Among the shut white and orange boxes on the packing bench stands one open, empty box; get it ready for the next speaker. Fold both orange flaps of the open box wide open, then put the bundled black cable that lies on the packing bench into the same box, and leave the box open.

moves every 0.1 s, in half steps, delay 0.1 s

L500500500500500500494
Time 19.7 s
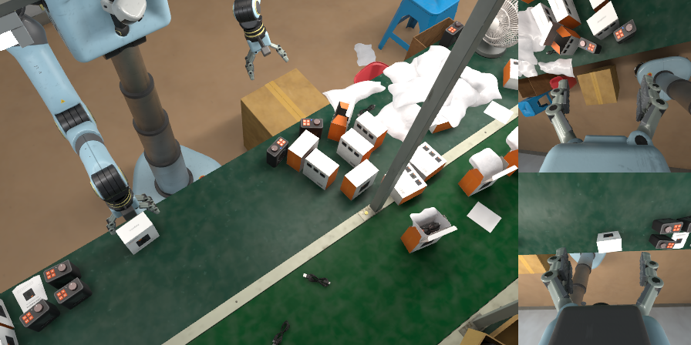C561 R408786366499600500417500444104e367756429 L504783503529594484408523468104e493726591

R500490494496500498500 L520502495502492498500
R503476486490500494500 L549504486504482496488
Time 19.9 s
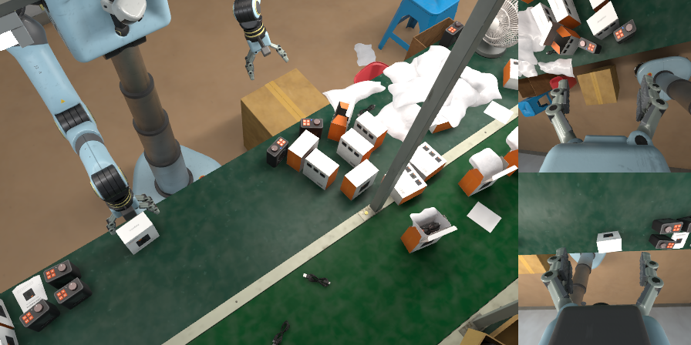C561 R409786366499600500417500444104e367756429 L504783503529594484408523468102e493726591

R505460478484500491500 L573504481506472496500
R505452472480502489500 L589502483506466496493
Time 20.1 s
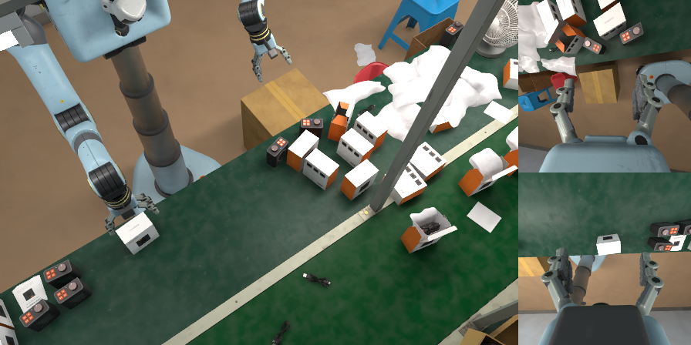C561 R409783364502600496417499444104e367756429 L511784501531594488411525461092e491732588

R505444468478502489500 L596498490504464496500
R503436468476502487500 L598492500500462494493
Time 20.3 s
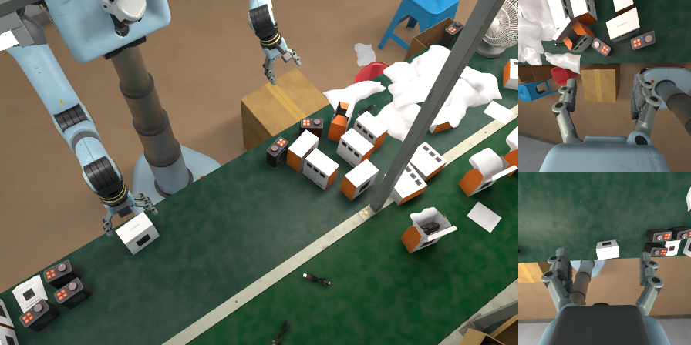C561 R409778361506599488417498445104e367756429 L520784499533594495417526451085e489739582

R501428470474500487500 L598484508498462492500
R501424472473500485500 L597480516496462492493
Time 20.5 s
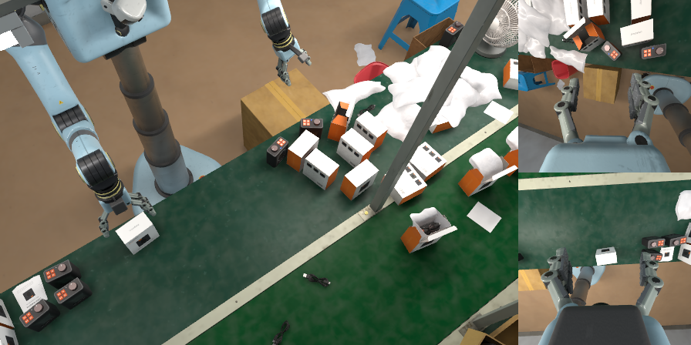C561 R410771358510597480416497445104e366755428 L530783499535594499425528440080e492740577

R501422474473500485500 L597476522494464494500
R499420478473502485500 L599474526492464494496
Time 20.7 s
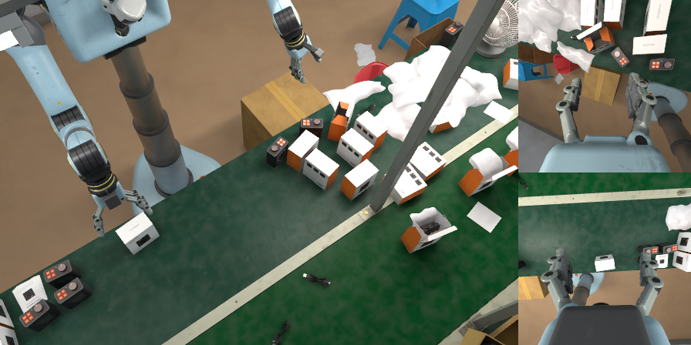C561 R410763355516594470416497445104e365755427 L540781500537593503434528430073e496738575

R497420482472500487500 L599472528492464494500
R497422486472500487500 L597472530492462492500
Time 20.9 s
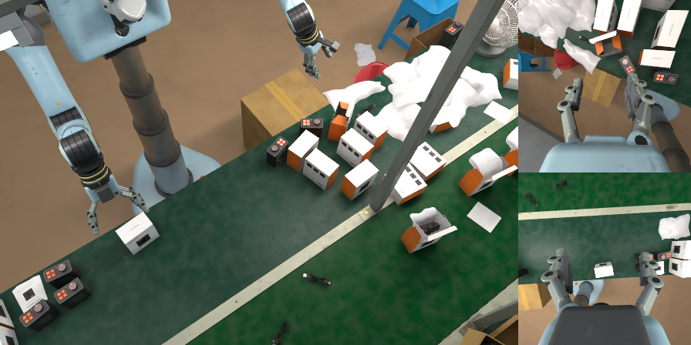C561 R410755353520590461416496446104e364755426 L551779503538592505444527422070e501733575

R496426488474500487500 L595474532494464492500
R494432492476500487500 L591478532494466492500
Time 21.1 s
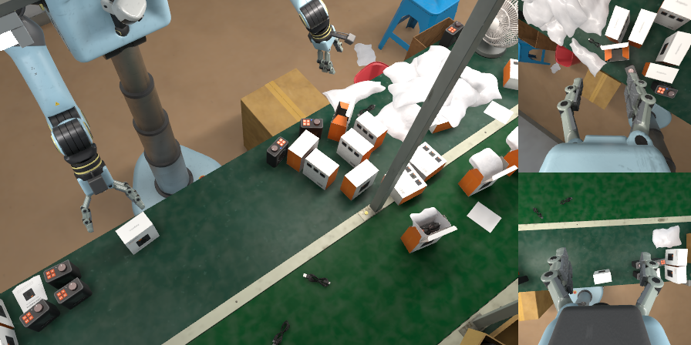C561 R410746352524585452416494446104e364755425 L561776506539592508456526414070e504729574

R494440496478500489500 L573484525496474494500
R494448500482500491500 L549488516498482494500
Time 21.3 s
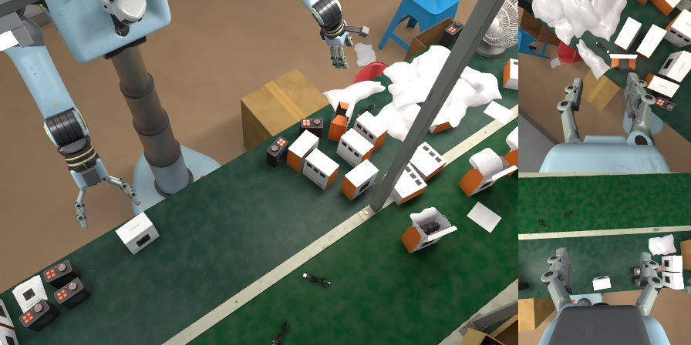C561 R409739351528579446416494447104e363755425 L570774509539591511467525409070e506728571

R496464500488500494500 L526494507
L510496502500496496500
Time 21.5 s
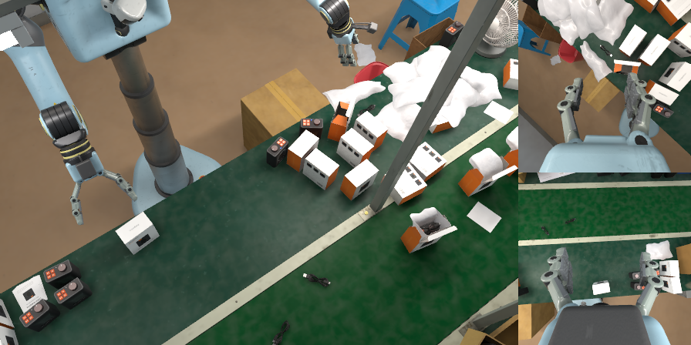C561 R409734351530575441415493447104e362755424 L574774510540591513472525408070e507728569

hold
R498500500
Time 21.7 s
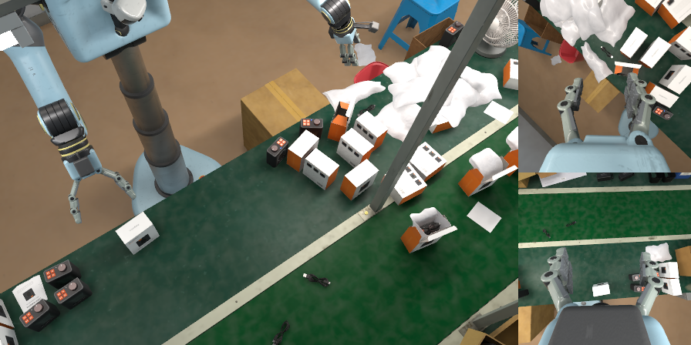C561 R409733351531574440415493447104e362755424 L575773510541590513473526407070e507729568

hold
R498502500 L498502502
R500510500e502510502 L498510502e500510502
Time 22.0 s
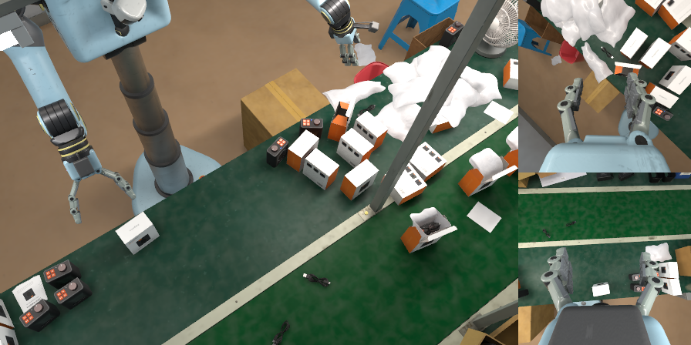C561 R409733351531574440415493447104e362754424 L575773510541590513473526407070e507729568

R500522500e504522502 L500520500e500522500
R500532500e504534500 L500532500e502532500
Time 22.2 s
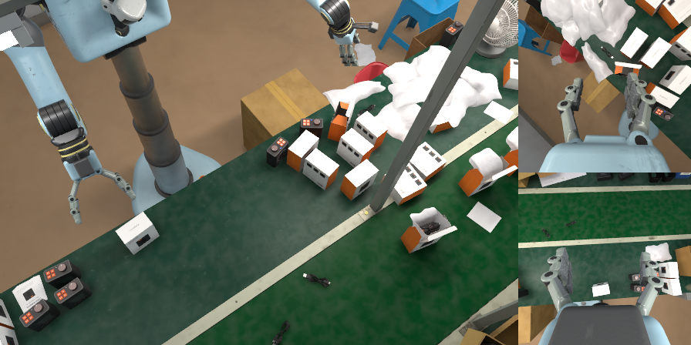C561 R409734351531574440415493447104e362755424 L575774510541590513473526407070e507729569

R500540500e502540500 L500538500e500540500
R498548500e500546504 L500548500e498546500
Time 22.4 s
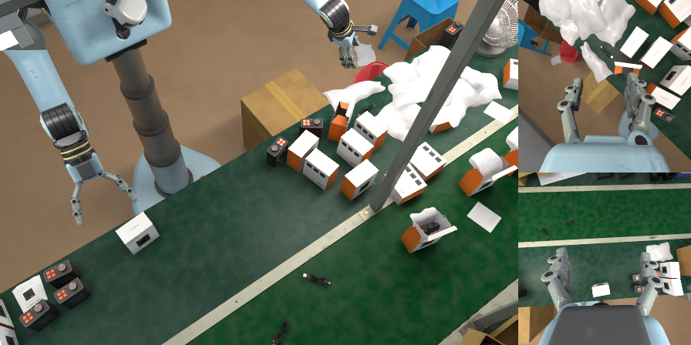C561 R409738351531574440415493447104e362759424 L575778510541590513473526407070e507733568

R498552502e498548508 L500552500e496550498
R498548500e500546504 L500548500e498546498
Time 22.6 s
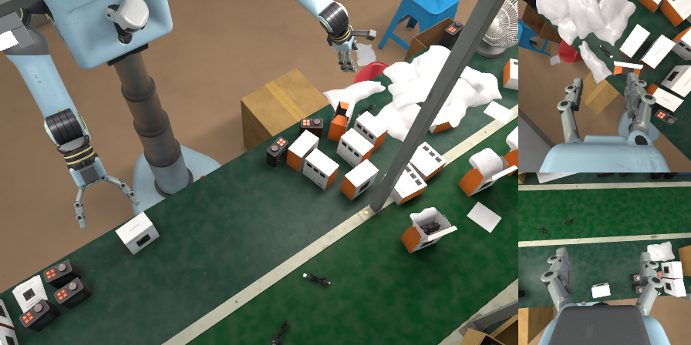C561 R409743351531574440415493447104e362763425 L575783510541590513473526407070e507738568

R500544500e500544502 L498546500e500544500
R500540500e502542500 L498540500e500540502
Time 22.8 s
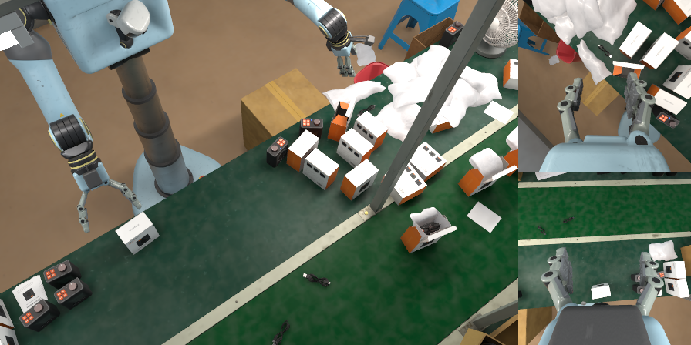C561 R409748351531574440415493447104e361768425 L575788510541590513473526407070e506743568

R500540500e502542502 L498540500e500540500
R498538500e502542500 L500538500e502540500
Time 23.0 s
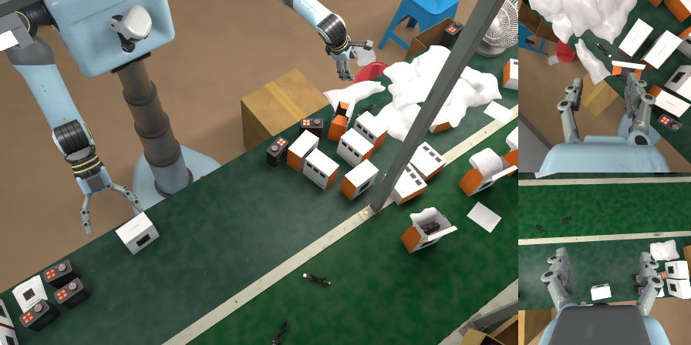C561 R409753351531574440415493447104e361773425 L575793510541590513473526407070e506747568

R498542500e502544500 L500542500e500542500
R500542500e502544500 L500540500e502542500
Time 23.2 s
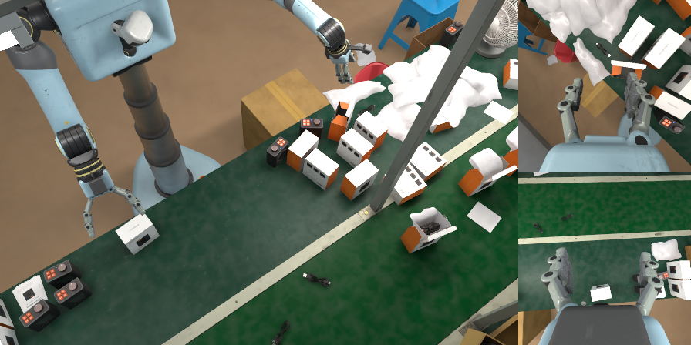C561 R409757351531574440415493447104e361777425 L575797510541590513473526407070e507751568

R500542500e502544500 L500542500e500542500
R498544502e502544502 L500544502e500542500
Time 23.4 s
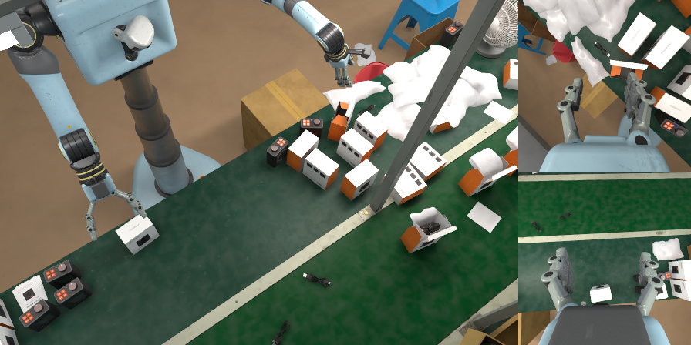C561 R409762350531574440415493447104e361782425 L575801510541590513473526407070e507756568

R498542502e502544500 L498542502e502540502
R500540500e502544498 L498540500e502540502
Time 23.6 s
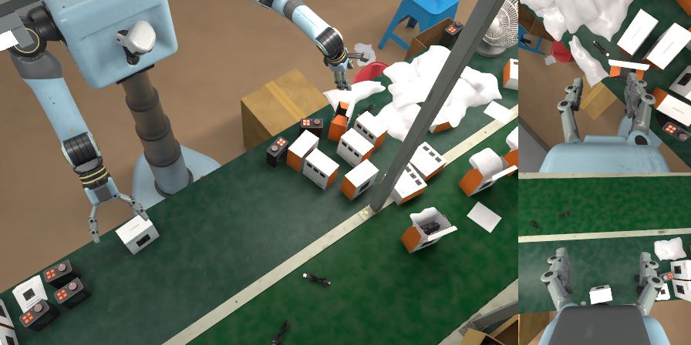C561 R409766351531574440415493447104e361786425 L575806510541590513473526407070e507760568

R500540500e504542498 L500540500e502542500
R500544500e502544500 L500544500e500542500
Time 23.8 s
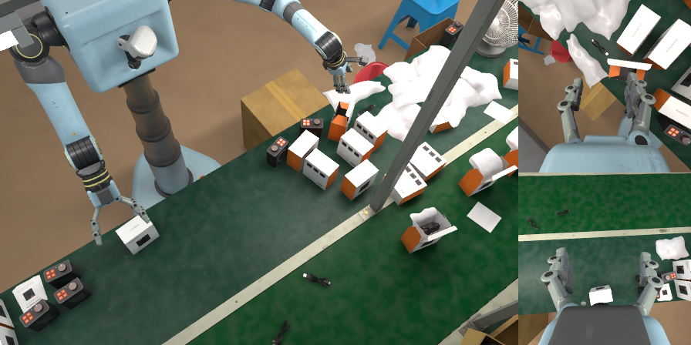C561 R409771351531574440415493447104e362791425 L575810510541590513473526407070e507764569

R498542500e502544500 L500542500e502540500
R498544500e500544500 L500542500e502542500
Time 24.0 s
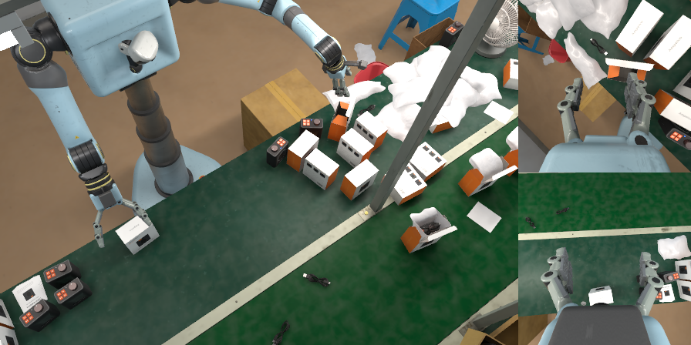C561 R409775351531574440415493447104e362795425 L575815510541590513473526407070e507769568

R498542500e502544498 L500540500e502538502
R500544500e502544500 L500542502e502540502
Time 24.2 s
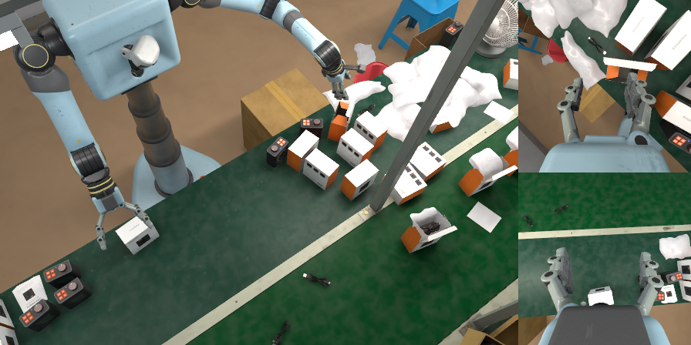C561 R409780351531574440415493447104e362800425 L575820510541590513473526407070e507773568

R500538500e504542498 L500540502e502538502
R500532502e506540494 L498534500e504534502
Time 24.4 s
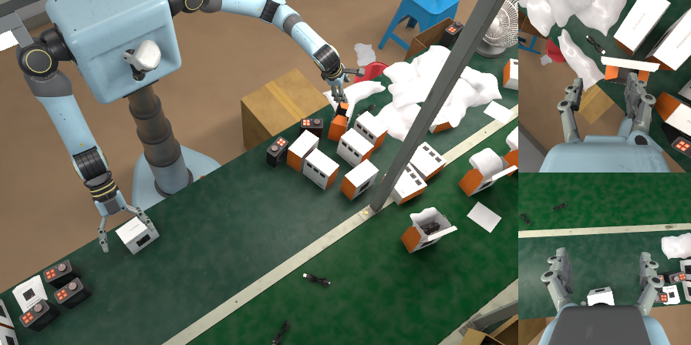C561 R409784350531574440415493447104e362805425 L575824510541590513473526407070e507777569

R498522502e506532492 L498522500e506524504
R498512500e504518494 L498512500e504514502
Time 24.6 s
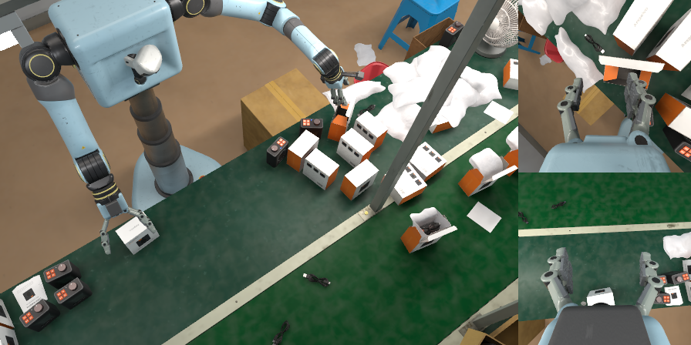C561 R409788351531574440415493447104e362809424 L575828510541590513473526407070e508781569

L500502500
hold
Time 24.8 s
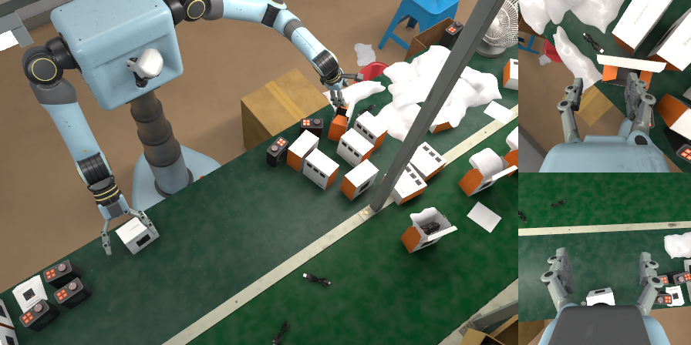C561 R409789351531574440415493447104e362811423 L575829510541590513473526407070e508783570

hold
hold
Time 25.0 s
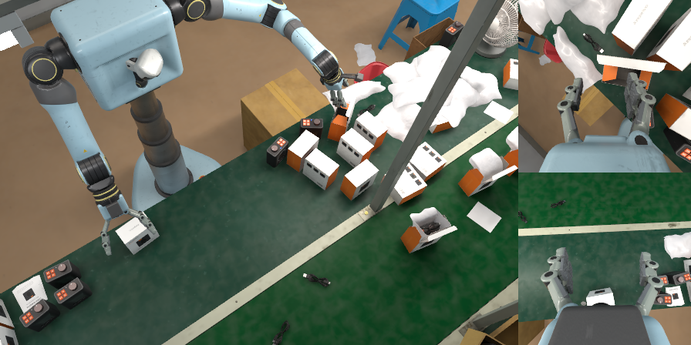C561 R409789351531574440415493447104e362811423 L575829510541590513473526407070e508783569

hold
L506530506
L512558512500502500500
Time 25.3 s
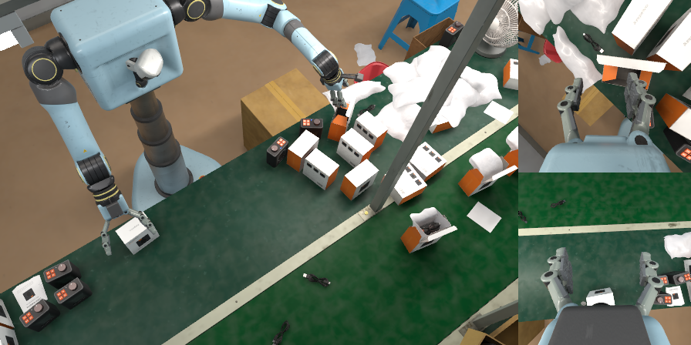C561 R409789351531574440415493447104e362811423 L575829510541590513473526407070e508783569

L519572515
L524564513
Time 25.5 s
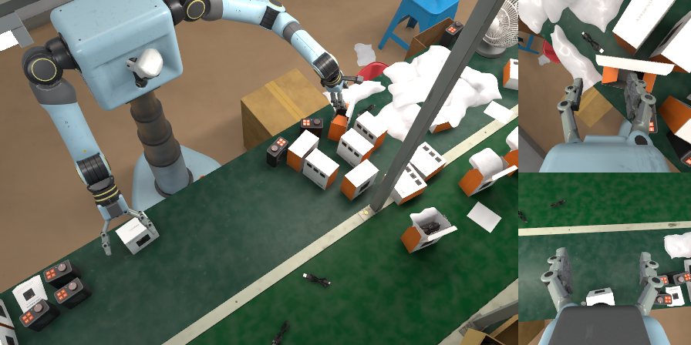C561 R409789351531574440415493447104e362811423 L576835511541590513472526407070e507785569

L522550511
L516534511
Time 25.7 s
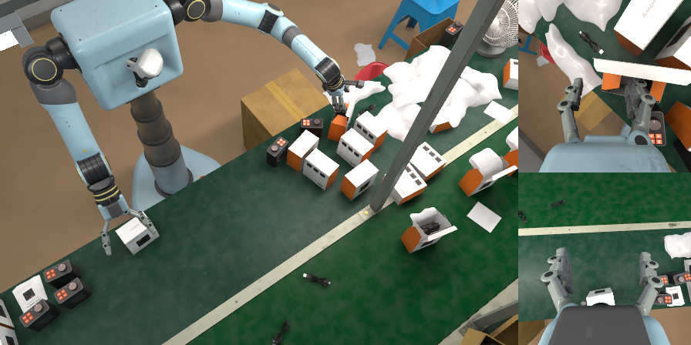C561 R409789351531574440415493447104e362811423 L579842513541590513472526407070e505789567

L507506514
L501484518
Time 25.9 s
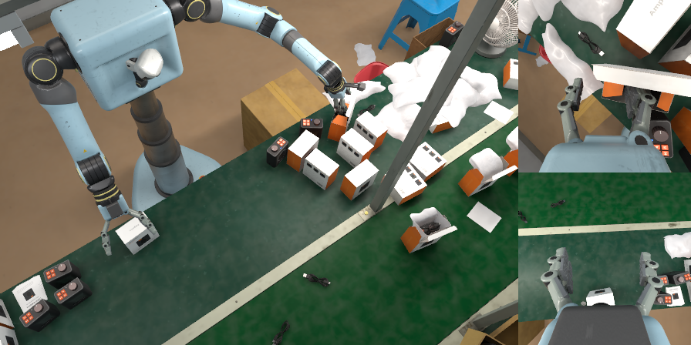C561 R409789350531574440415493447104e362811423 L580846514541590513472526407070e504791566

L497472518
L495474516
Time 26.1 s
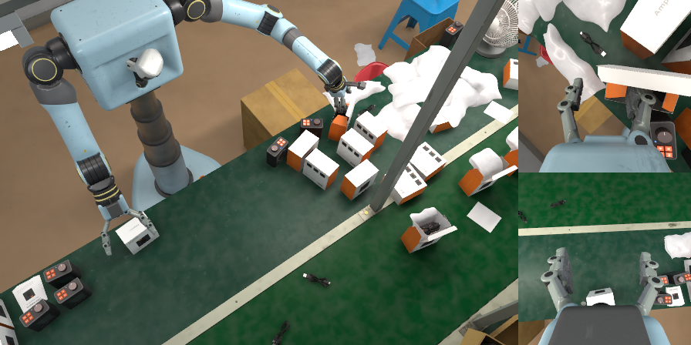C561 R409789351531574440415493447104e362811423 L581845515541590513472526408070e505788568

L495476514
L496478508498500502460
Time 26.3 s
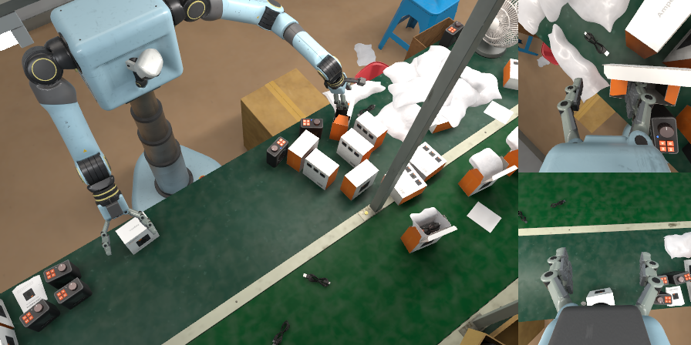C561 R409789351531574440415493447104e362811423 L580842517541590513472526408070e506785571

L483476479488506506460
L468474447474510511460
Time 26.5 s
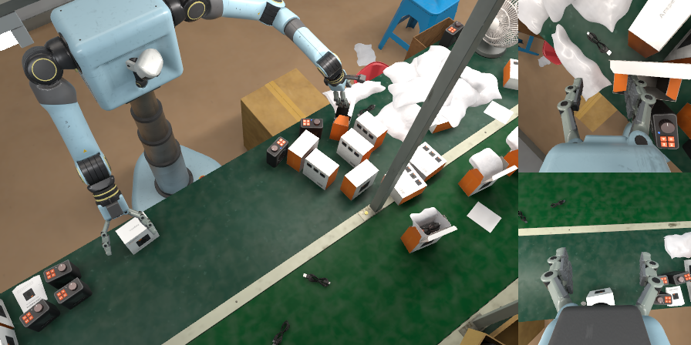C561 R409789351531574440415493447104e362811423 L580840518541590512472525407068e507781573

L463478430467512513460
L467486433467512513469
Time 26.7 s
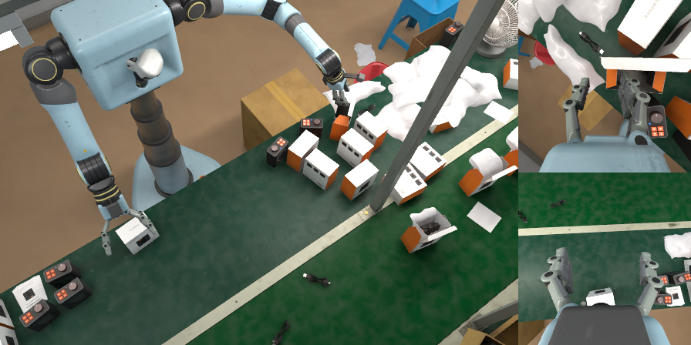C561 R409789351531574440415493447104e362811423 L577837513538592503468517407044e508777575

L480494455480508509500
hold
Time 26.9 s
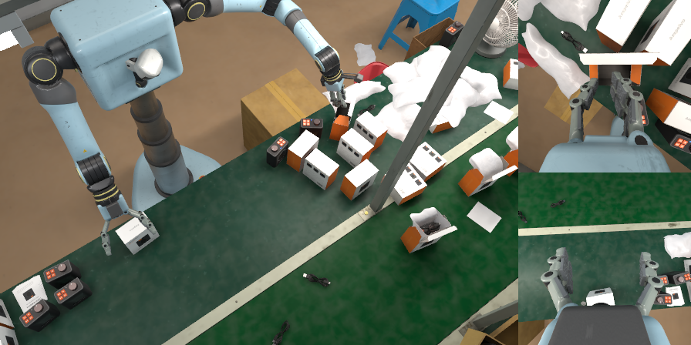C561 R409789350531574440415493447104e362811423 L573836506534594491464504407016e509774577

L498500496498502502500
L500500500498500500487
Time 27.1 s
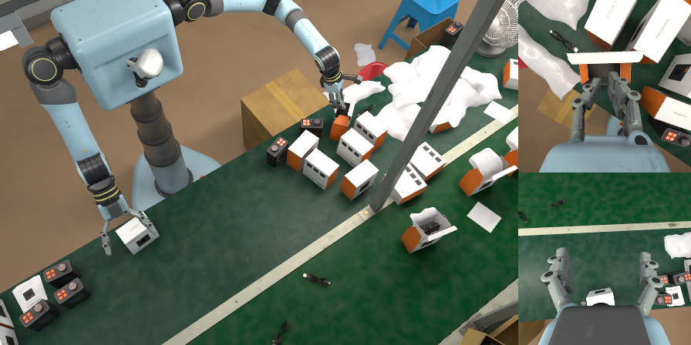C561 R409790351531574440415493447104e362811423 L572835504532594488462501407013e509774576

hold
L500498502500500500500
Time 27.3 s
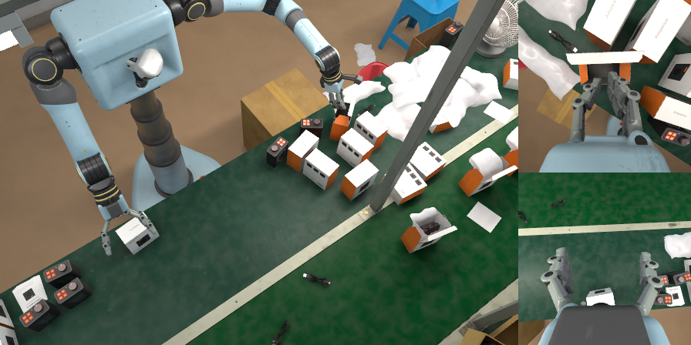C561 R409790351531574440415493447104e362811423 L572835504532594487462500407007e509774577

hold
hold
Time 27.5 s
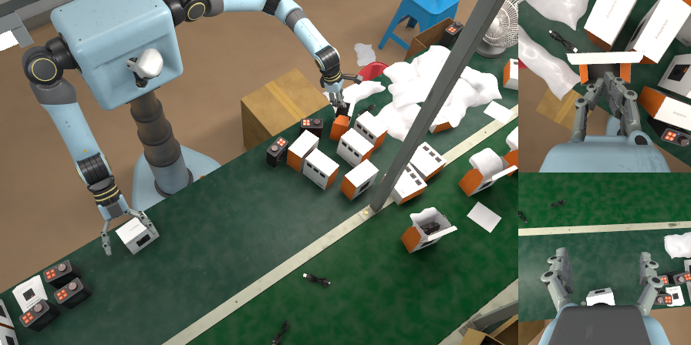C561 R409789351531574440415493447104e362811423 L572835504532594487462500407000e509773577

L498500500
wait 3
L510522496500492500500
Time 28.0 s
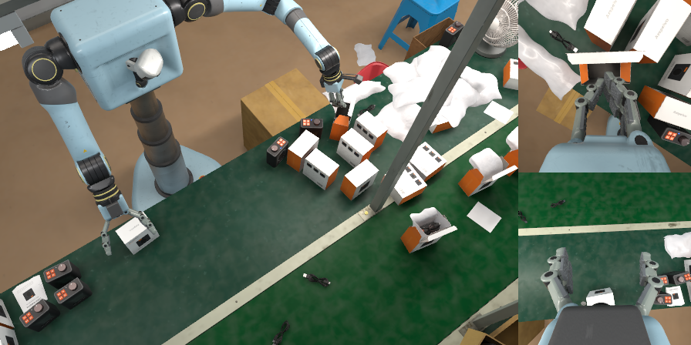C561 R409789351531574440415493447104e362811423 L572835504532594487462500407000e509773577

L520544495500486500500
L522554493500488500500
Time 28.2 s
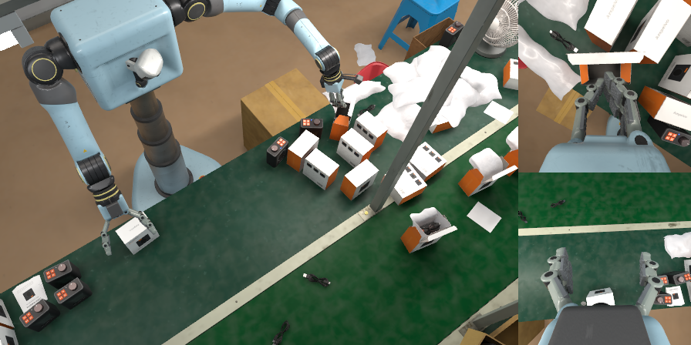C561 R409789351531574440415493447104e362811423 L573836504532594488464500407000e509776575

L516542495500496500517
hold
